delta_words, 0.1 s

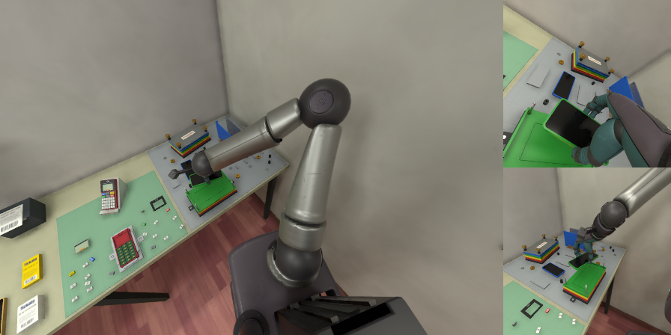R -198 603 417, 0 100 1, -38 0 93, 60, tips 15 9 125, 24 83 125, 6 84 125, -10 43 56, -22 42 51. Base. Camera 1599, 0 80 61, 100 0 0

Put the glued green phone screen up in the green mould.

R right 5 down 52 near 18 tipnear 1 ccw 15 close 15t501520498i499489499m500490498r500500500l501499500 B500500500
